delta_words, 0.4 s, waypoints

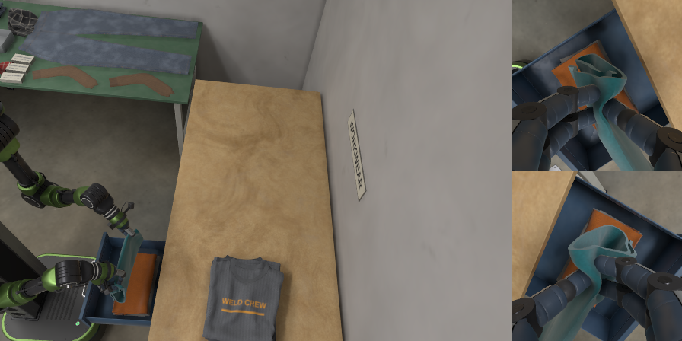R -381 1464 452, 20 98 -2, -83 16 -53, 2, tips 0 -13 144, 12 6 146, -12 6 145. L -370 1463 664, 21 98 -1, 77 -17 -61, 1, tips 0 12 145, 12 -6 146, -12 -5 146. Base. Camera 2432, 8 82 57, 99 -10 0

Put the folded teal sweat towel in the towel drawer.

R left 66 down 125 near 7 tipaway 1 ccw 1 tipleft 4 close 2t500525486i500480489m500481490 L left 72 down 125 near 7 ccw 3 tipleft 4 close 1t500472485i500519490m500521488 B500500500
